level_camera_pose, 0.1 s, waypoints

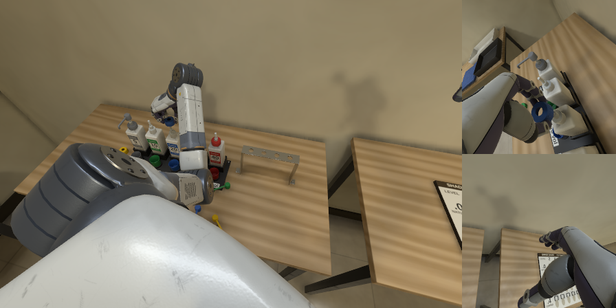R 417 201 321, 0 100 0, 69 0 72, 96, tips 15 -12 123, 21 106 124, 4 106 125, -13 107 122, -28 104 102. L -234 525 573, -2 100 0, 99 2 -13, 30, tips 15 -23 124, 24 -67 126, 6 -68 125, -11 -42 56, -22 -42 51. Base. Head 44 52. Camera 774, 0 79 61, 100 0 0
R604550330500600500569500572096t500500500i500500500m500500500r500500500l500500500 L441631393498600500599502487030t500500500i500500500m500500500r500500500l500500500 B500500500 E500500

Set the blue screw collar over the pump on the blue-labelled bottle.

L441632393498600501599503487015t503472491i498515496m500513495l501501501
